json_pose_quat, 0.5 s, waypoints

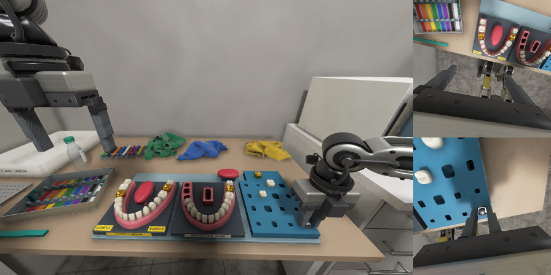R 361 -258 48, 0 0 -100, -1 -100 0, 22. L 352 244 273, 0 0 -100, 0 -100 0, 110. Base. Camera 132 1 394, 90 1 -43, 1 -100 0
{"right": {"position": [0.361, -0.258, 0.048], "rotation": [0.001, 1.000, -0.004, 0.001], "gripper": 0.022}, "left": {"position": [0.352, 0.244, 0.273], "rotation": [0.000, -1.000, 0.000, 0.000], "gripper": 0.110}, "base": [0.000, 0.000, 0.000]}

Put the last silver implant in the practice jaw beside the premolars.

{"right": {"position": [0.361, -0.258, 0.046], "rotation": [-0.003, 1.000, -0.004, 0.001], "gripper": 0.000}}
